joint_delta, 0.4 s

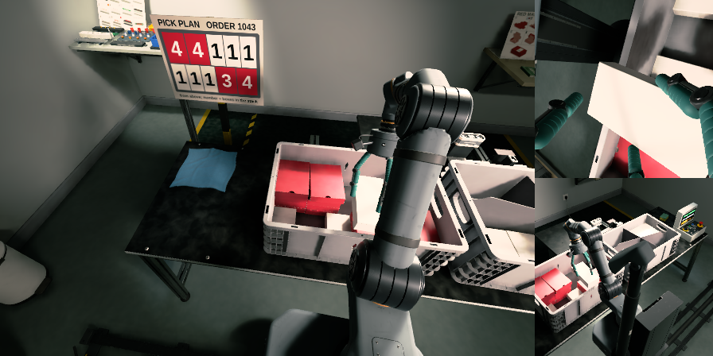R joints 0 6 33 85 -40 113 -12, 475 -45 306, -50 1 -87, 44 86 -25, 105. Torso joints 740. Base. Head 10 49. Camera 18 184 871, 65 11 -75, 17 -98 0

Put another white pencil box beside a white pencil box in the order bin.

R501501496503500500498483 B498550500
